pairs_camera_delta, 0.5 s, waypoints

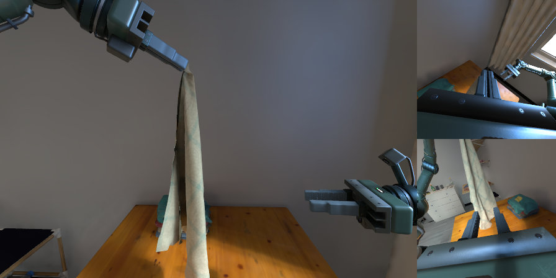R 213 125 351, -95 7 31, 29 -17 94, 32. L -56 -146 332, 78 33 53, 51 14 -85, 2. Base. Head 0 10. Camera 1264, 0 -98 -18

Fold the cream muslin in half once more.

R: position x=-11 y=+12 z=+1 rotation rx=+0.0 ry=+3.3 rz=+0.2 | L: position x=+11 y=-2 z=+10 rotation rx=-0.4 ry=-15.4 rz=-2.3 grip=+1 | base forward=+0 left=+0 turn_left=+0.0
